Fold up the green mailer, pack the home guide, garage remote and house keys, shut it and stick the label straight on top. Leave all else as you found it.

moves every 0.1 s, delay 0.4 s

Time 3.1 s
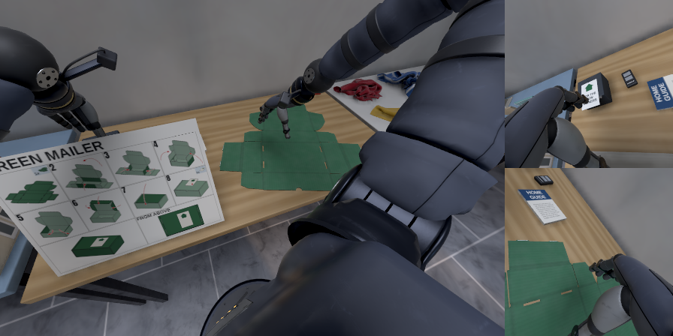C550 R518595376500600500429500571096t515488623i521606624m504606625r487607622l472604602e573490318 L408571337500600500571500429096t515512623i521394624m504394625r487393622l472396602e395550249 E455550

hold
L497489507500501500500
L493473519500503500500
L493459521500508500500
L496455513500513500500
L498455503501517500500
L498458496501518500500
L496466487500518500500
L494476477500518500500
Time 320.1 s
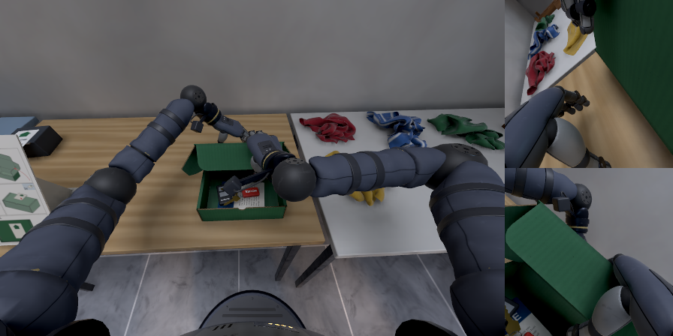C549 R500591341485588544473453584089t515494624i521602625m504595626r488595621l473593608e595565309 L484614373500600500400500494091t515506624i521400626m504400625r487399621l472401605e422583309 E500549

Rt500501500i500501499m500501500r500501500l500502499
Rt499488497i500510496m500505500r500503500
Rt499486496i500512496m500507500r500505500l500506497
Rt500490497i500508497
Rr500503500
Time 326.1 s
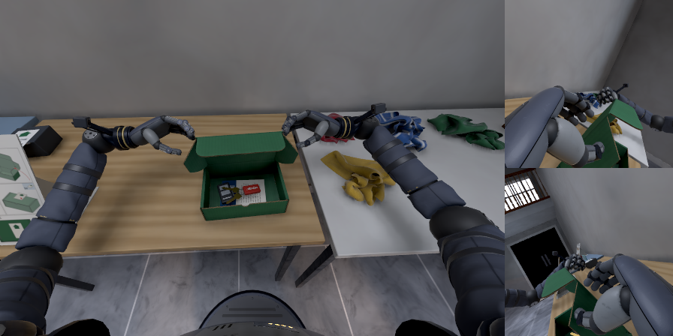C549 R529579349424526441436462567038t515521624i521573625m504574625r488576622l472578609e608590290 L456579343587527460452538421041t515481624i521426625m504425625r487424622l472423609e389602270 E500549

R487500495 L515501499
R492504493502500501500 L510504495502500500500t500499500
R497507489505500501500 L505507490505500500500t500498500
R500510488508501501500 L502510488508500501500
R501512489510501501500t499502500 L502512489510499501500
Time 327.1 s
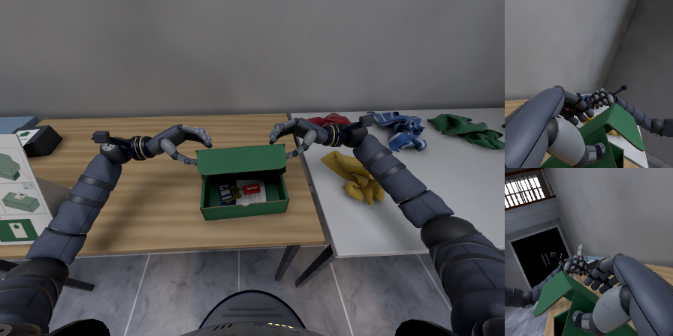C549 R520583343423531444437455563042t516518624i521574625m504575625r488576622l472578609e606596287 L467582337588531463452545425043t517483624i521426625m504425625r487424622l472423609e392607267 E500549

R500515495511500501500t498501500 L501516495511500502500
R500515496512500501500 L501516496512500501500
R500516497512500501500 L501516497512500501500t499500500
R500516498512500502500i501499500e497506495 L501516498512500501500
R500515498512500502500 L500515498512500501500
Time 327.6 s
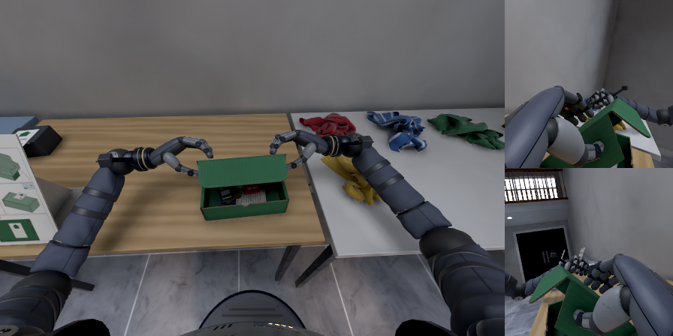C549 R521590340422539451438442552040t515519624i521574625m504575625r488576622l472578609e606601282 L467590334587539470451558435040t515480624i521426625m504425625r487424622l472423609e394611262 E500549

R500510498508500501500 L500509499508500501500t499500500
hold
Rt499500500 Lt499500500
Ri499498500 Lt499500500
R500499501 L501501500
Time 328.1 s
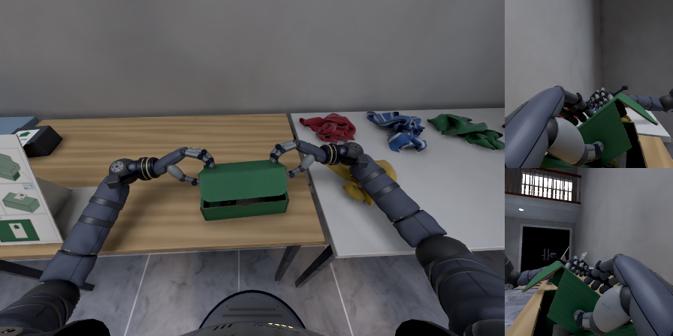C549 R521599338421547461440430538041t515519624i522576625m504575625r488576622l472578609e604605279 L467599332586547480450570449040t515480624i521425625m504425625r487424622l472423609e398615258 E500549

R505495506
R509490509500501499500t499495500i499502500m500504500r500504500l500504500
R507486505503503493500t500487500i500513500m500513500r500513500l500512499
R502485497506505487500t501487500i500514500l501510500
R498486493508506484500 Lt500501500
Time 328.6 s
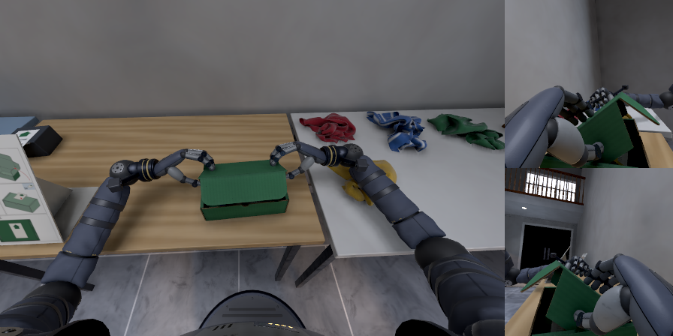C549 R521599338421548462440429536041t515519625i521575625m504575625r488576622l472578609e604605279 L468600332586548481449571450041t514481624i521425625m504425625r487424622l472423609e398616258 E500549

R497486492508507484500 L500500500t500501500
R497487493508507484500r500501500l500502499
R498487493508506484500 Li500501500
R497487492508506484500 Lt500499500
R497487492508507484500l499500500 Li500502500
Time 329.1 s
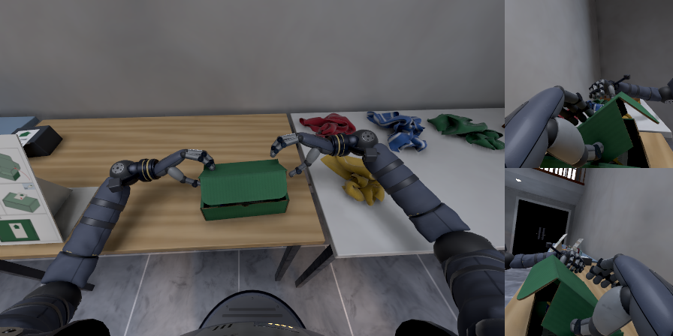C549 R523593339429565472430438535067t515506625i521588625m504588625r488588622l473589609e610598280 L468600332586548481449571450042t514481624i521425625m504425625r487424622l472423609e398616258 E500549

R497487493508507484500l499500500e512472505 Lt501499500
R496487493508507484500
R495487493508507484500l500501500
R494488492507508485500
R492490492505511486500l501500500
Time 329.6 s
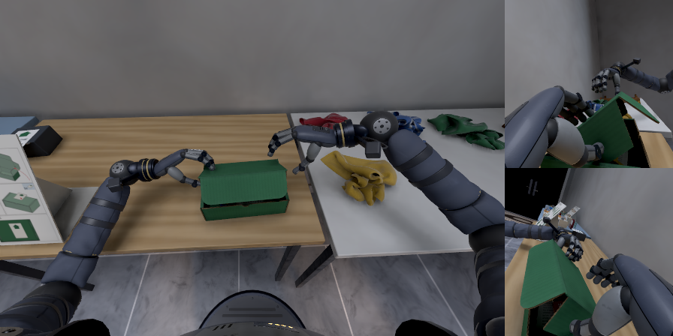C549 R522587336449586491418456537068t515505624i521589625m504588625r488589622l472591608e619586280 L467600332586548481449571450042t515481624i521425625m504425625r487424622l472423609e398616258 E500549

R489492492503514488500
R486495493501516492500
R484497494499518495500 Li499502500
R483498494498519497500 Li499503500
R483498495498519498500
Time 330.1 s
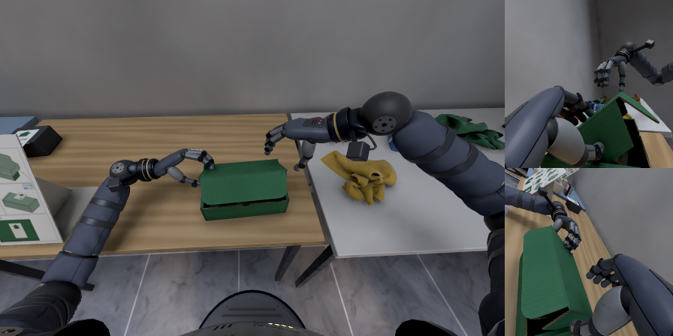C549 R520582332475597509415474547068t515505624i521589625m504588625r487589622l472591609e620573286 L467599332586548481449571450042t515482624i521425625m504425625r487424622l472423609e398616258 E500549

R483499495498519498500
R483500494497519498500
R483500494497519498500
R483502494498518498500 Li500503500
R486511490498516498500
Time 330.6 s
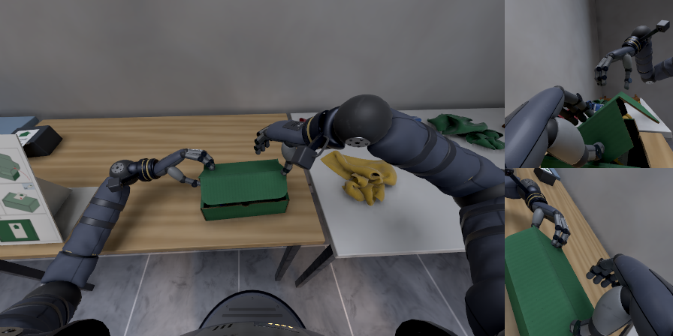C549 R512580329487598513434482572068t515505624i521589625m504588625r487589622l473591608e610570298 L467599332586548481449571451042t515482624i520425626m504425625r487424622l472423609e398616258 E500549

R489520486498513498500 L500500500i501503500
R494522489499508499500 L495495504
R498518495 L490490509501501501500t500503500i500499499m500496500r500497500l500496500
R501510498 L492489514504502507500t500513499i500489499m500488500r500488500l500488500
R501504499 L497491518508503513500t500521500i500478500m500480500r500483500l501485498
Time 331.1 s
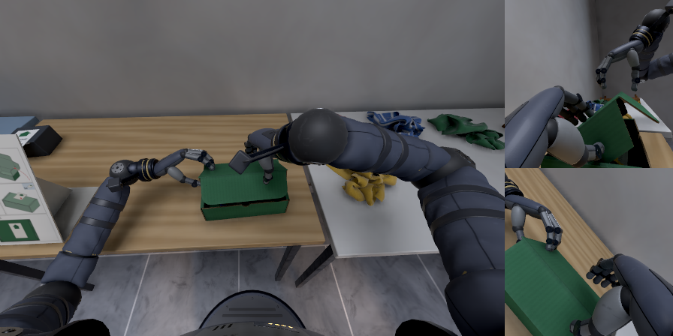C549 R504583325494599512460487591068t515505624i521589625m504588625r487589622l473591608e593567310 L467599332586548481450571451042t515482624i521425626m504425625r487424622l472423609e398616258 E500549

L500492519510504516500t500522500i500480500m500479500r500480500l501485496
Ri500498500 L501493520510504516500t500514500i500487500l500489496
L501493520510504516500i500493500r500492500l500494498
L501493519510504516500i500496500l499496498
L501493519509504516500
